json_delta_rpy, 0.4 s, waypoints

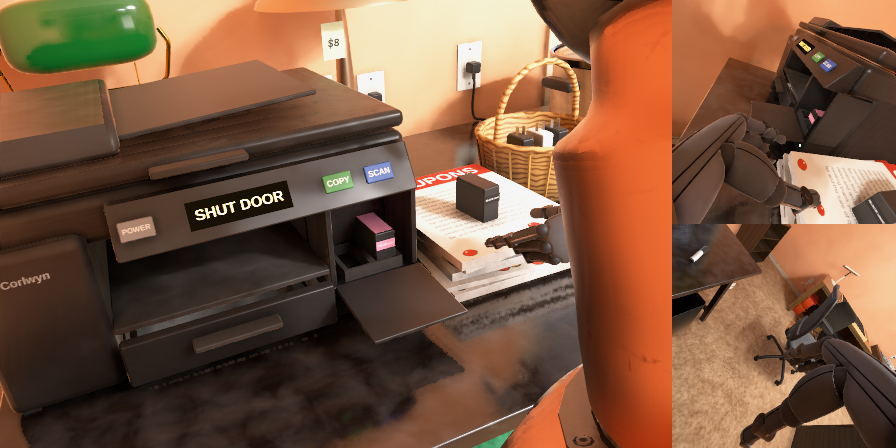R 454 91 331, 0 0 -100, 100 0 0, 81, tips 13 -10 103, 18 89 104, 3 90 105, -11 90 102. L 258 531 111, -11 92 -37, 97 19 16, 44, tips 12 -1 105, 12 -77 105, 5 -37 62, -8 -34 55. Camera -138 65 424, 31 84 -45, 92 -38 -8

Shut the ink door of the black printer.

{"right": {"position": {"x": -0.3, "y": -0.4, "z": 0.4}}, "left": {"position": {"x": -67.7, "y": -58.5, "z": -30.0}, "rotation": {"roll": -9.4, "pitch": 3.5, "yaw": -6.9}, "thumb": {"thumb_x": 0.0, "thumb_y": -0.1, "thumb_z": 0.0}, "index": {"index_x": -0.2, "index_y": 0.3, "index_z": -0.1}, "middle": {"middle_x": 0.0, "middle_y": 0.0, "middle_z": 0.1}, "ring": {"ring_x": 0.0, "ring_y": -0.2, "ring_z": -0.1}}}
